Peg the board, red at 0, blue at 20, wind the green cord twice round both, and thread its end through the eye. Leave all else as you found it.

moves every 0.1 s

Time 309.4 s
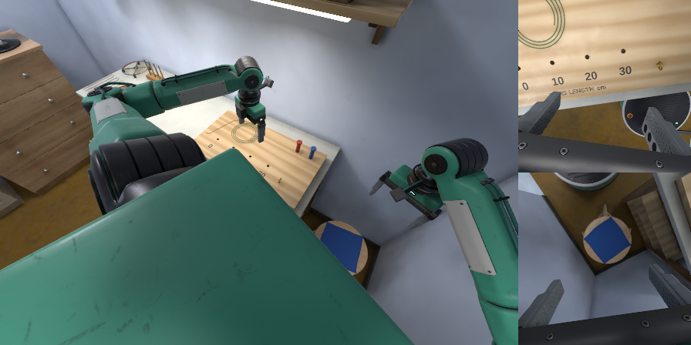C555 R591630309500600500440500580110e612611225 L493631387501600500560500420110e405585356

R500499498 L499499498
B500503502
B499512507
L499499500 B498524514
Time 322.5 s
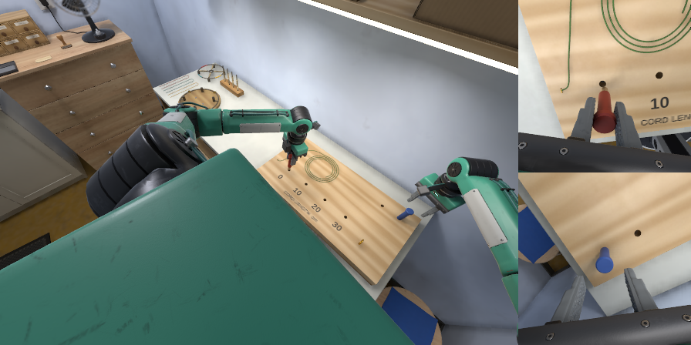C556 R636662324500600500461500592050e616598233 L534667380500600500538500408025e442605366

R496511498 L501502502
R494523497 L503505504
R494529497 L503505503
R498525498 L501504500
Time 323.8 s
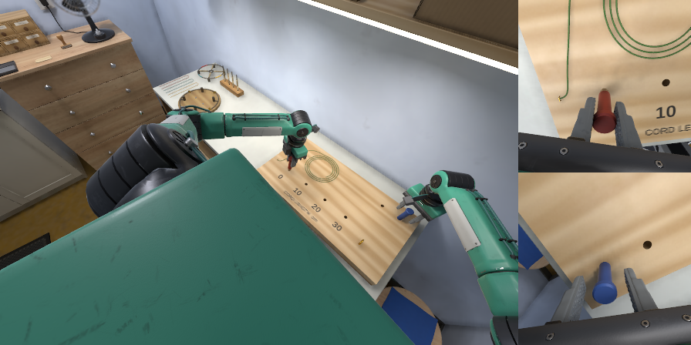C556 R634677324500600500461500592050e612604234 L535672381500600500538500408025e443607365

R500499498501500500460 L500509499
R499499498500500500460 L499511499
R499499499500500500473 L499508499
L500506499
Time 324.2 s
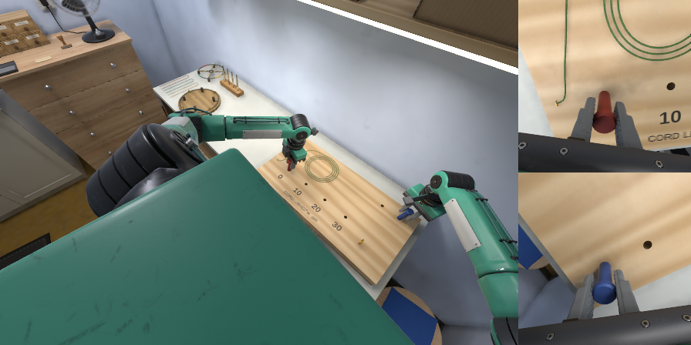C555 R634677324500600500461500592025e612604234 L535676381500600500538500408025e444609364

L500505498
hold
R500499499
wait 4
R500499500
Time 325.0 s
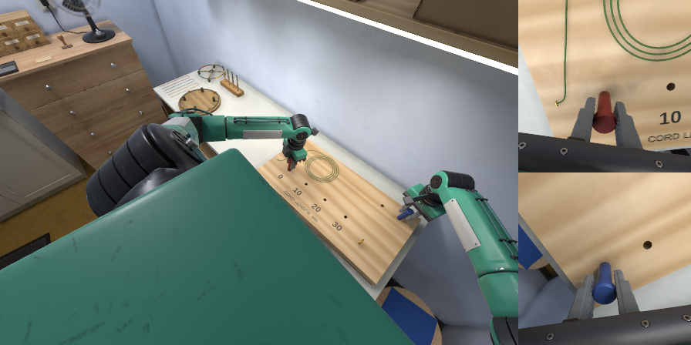C555 R634677324500600500461500592025e612604235 L535676382500600500538500408025e444609365

hold
hold
hold
R500490499e504493500 L499505498500500500514
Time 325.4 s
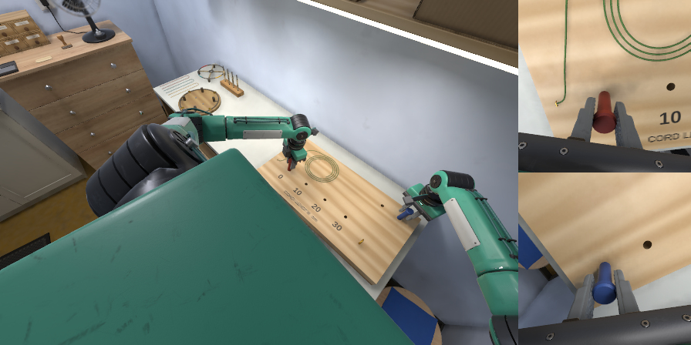C555 R634677324500600500461500592025e612604235 L535676382500600500538500408025e444609365

R500481499
R499473499
R495471499 L499497499
R483475503 L499489498
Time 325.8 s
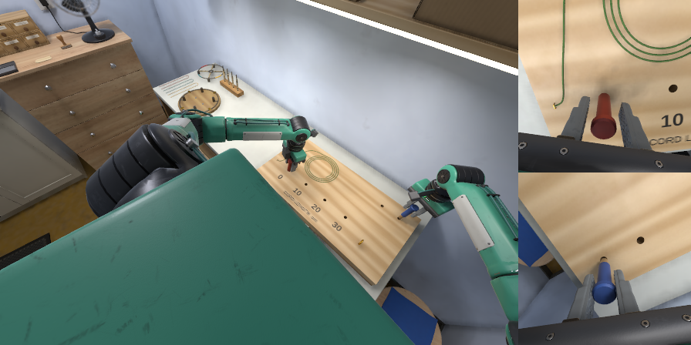C556 R633668324500600501461500592025e615601232 L534678381500600500538500408039e444609364

R468484507 L499481498
R455492511 L500473500
R449497514 L502469501
R446499514 L510472505500502500500
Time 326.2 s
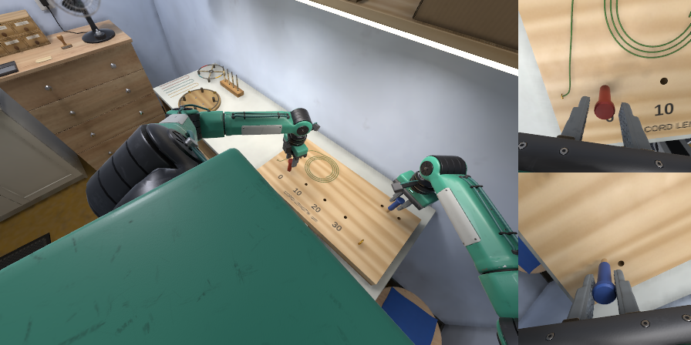C556 R617664329500600500461500592025e612603235 L535669382500600500539500408039e443606366

R446499514e484504519 L520479509500505500500
R446499514 L532489515500508500500
R447499514 L541498520500511500500
R447501514 L543502522500511500500
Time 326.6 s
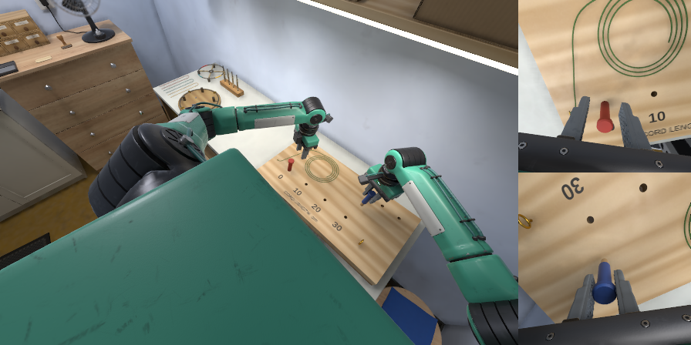C556 R595663335500600501461500592025e605605241 L547664388500600500528500404039e456607368

R450502513 L541502520500510500500
R454504511 L536501518501509500500
R460505509 L531501516501509500500
R468505508 L526501513501507500500
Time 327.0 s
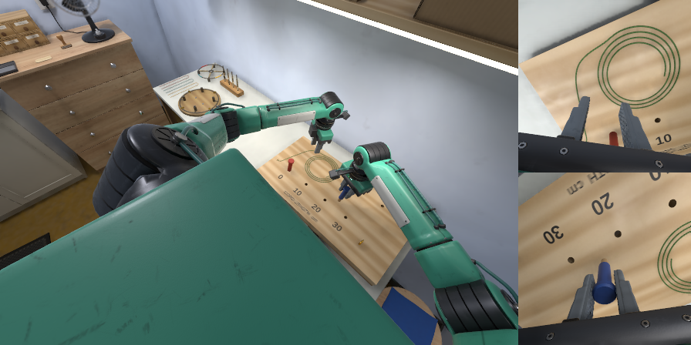C556 R576665340500600500461500592025e595608248 L562665396500600500515500401039e473608368

R473504506 L523500511501506499500
R479503504 L518500508501504499500
R485502503500500500500 L513499506500503500500
R492501501e495496507 L507499502500502500500
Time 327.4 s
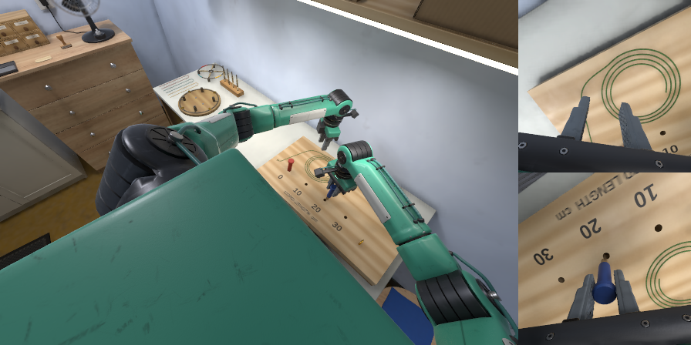C556 R567667343500600500461500592025e590609251 L570665400500600500508500400039e483607367

hold
hold
hold
hold
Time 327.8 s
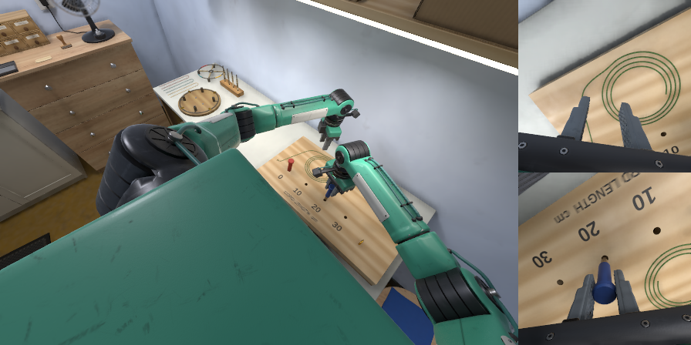C556 R566667343500600500461500592025e590608252 L571665400500600500508500400039e483607367

R500504499 L497513497501495500489
R501509499 L494527495501491500500
R500509499 L492533494500490500500
R500506499 L494530495500492500500
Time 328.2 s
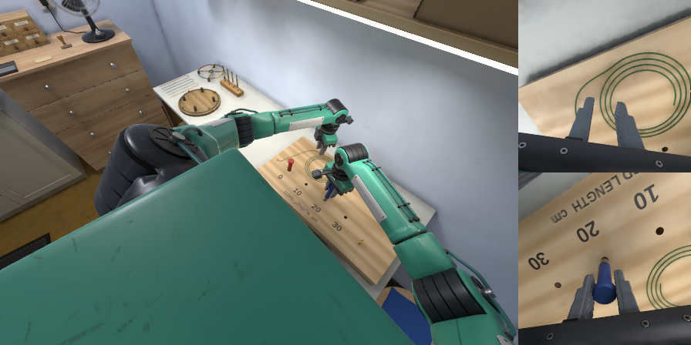C556 R566670343500600500461500592025e589609252 L568676399500600500519500402028e482610365

R499505499 L496526496500495500500
R500506498 L498522497
L499515499
L500511498
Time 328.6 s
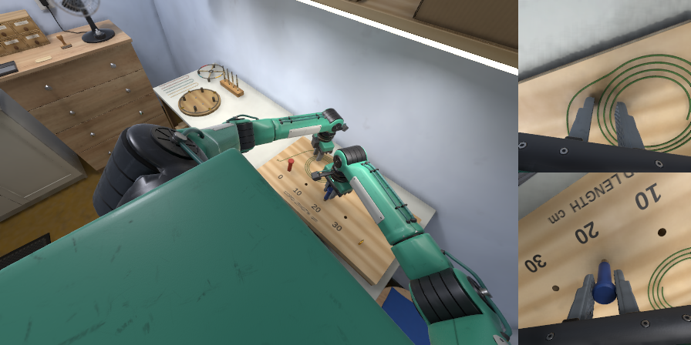C556 R566672343500600500461500592025e588610252 L568685399500600500522500402028e483614362

L500505498
hold
hold
R500505499 L503501499500506500500
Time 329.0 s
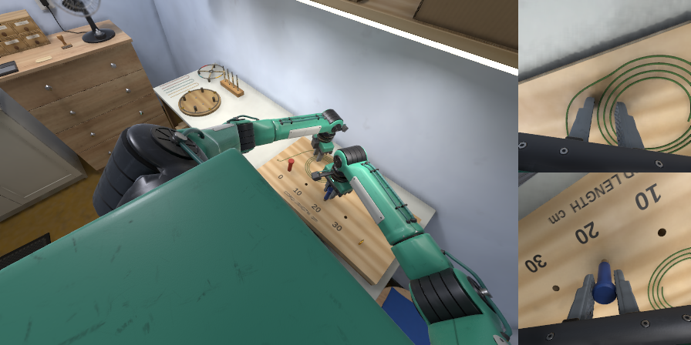C555 R566672343500600501461499592025e588610252 L568685399500600500522500402027e484614362

R500510499 L506499499500512500500
R500511499 L509499499500517500500
R501509499 L511499499500519501500
R501506498 L511499499500519500500
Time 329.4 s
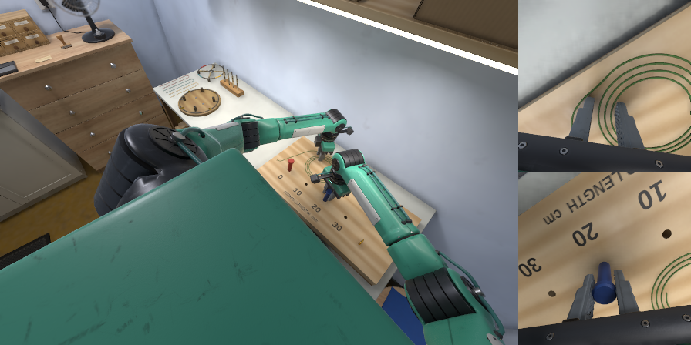C556 R566677343500600500461500592025e586611252 L572685399500600500497500400028e487613362

R500505498 L510499497500518500500e513494501
L506500498500512500500
hold
hold
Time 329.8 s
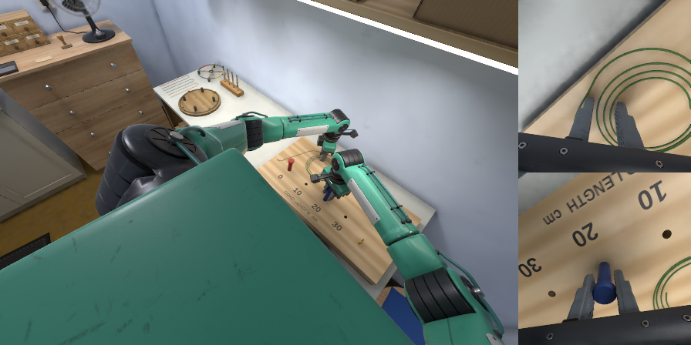C555 R566676344500600500461500592025e586611253 L574685399500600500483500401027e490611363

hold
R500505498500500500516 L500499499500500500473
hold
hold
hold
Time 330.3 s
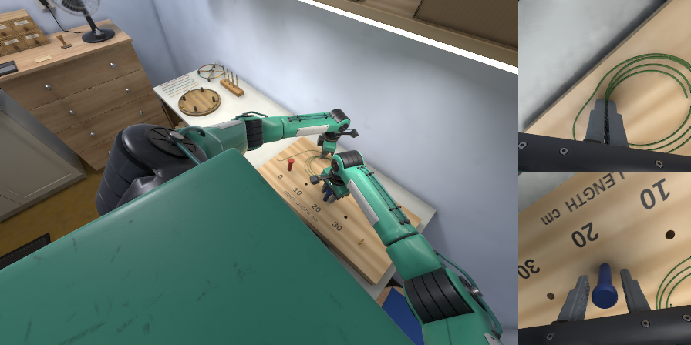C556 R566678343500600500461500592041e586612252 L574685399500600500483500401003e490611362

hold
L499499499
R500493499
R500484499
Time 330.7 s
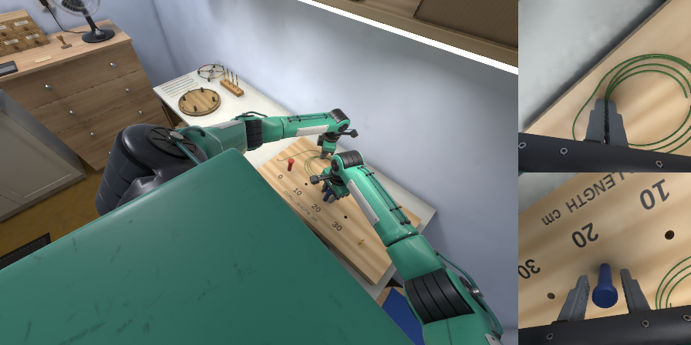C556 R566677343500600500461500592041e586611252 L574685399500600500483500401003e490611362

R500474499
R500466498
R502465493500501501500e514488500 L502496495500499500500
R507469486499503502500 L508491489500498500500
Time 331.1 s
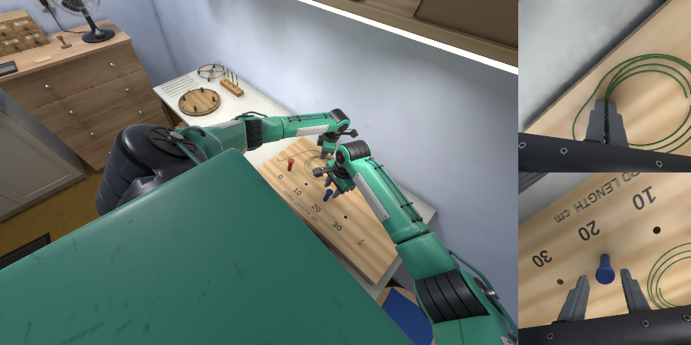C556 R566667343500600501461499592041e591608251 L574685399500600500483500401003e490611362

R514476474499506504500 L515487480500496500500
R520485463499509507500 L521487472501493500500
R524491454498511508500 L524490464501489500500
R526492452498511509500 L526494457500487500500
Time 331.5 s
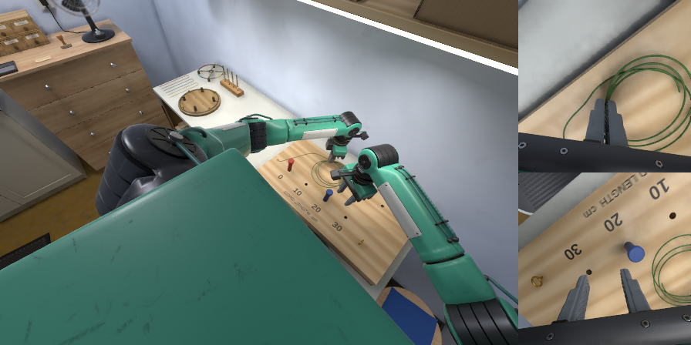C556 R574658329492600499473498596041e601611239 L582680388500600500493500400003e494612360

R525493451498511509500 L522497452500485500500
R524494451498511508500e523510454 L516498448500483500500
R522496450497510508500 L508499447500484499500
R521496449497510508500 L500498446500486499500
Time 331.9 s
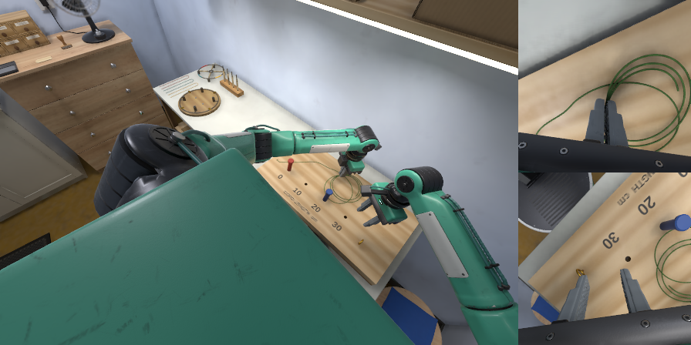C555 R584655310480598499488498599041e611616219 L589680368500600500516500401003e496618355

R517498455500511509500 L492499446500490500500
R511499466504513510500 L484499448e487513492
R507500476506514511500 L476499452499501500500
R505500481507514511500 L468499457499506500500
